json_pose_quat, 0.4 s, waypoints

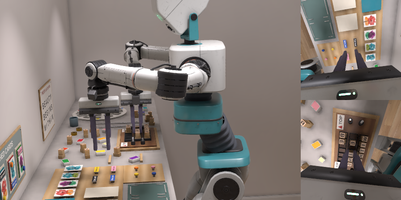R 302 -53 869, 0 -1 -100, -99 -15 0, 17. L 359 380 943, 0 0 -100, 99 15 0, 31. Base. Camera 24 1797 1422, 11 -97 -22, -99 -11 -4
{"right": {"position": [0.302, -0.053, 0.869], "rotation": [0.001, 0.758, -0.652, 0.004], "gripper": 0.017}, "left": {"position": [0.359, 0.380, 0.943], "rotation": [0.000, -0.652, -0.758, 0.000], "gripper": 0.031}, "base": [0.000, 0.000, 0.000]}

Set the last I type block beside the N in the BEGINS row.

{"right": {"rotation": [0.000, 0.755, -0.656, -0.001], "gripper": 0.031}, "left": {"rotation": [-0.003, -0.655, -0.756, 0.002]}}
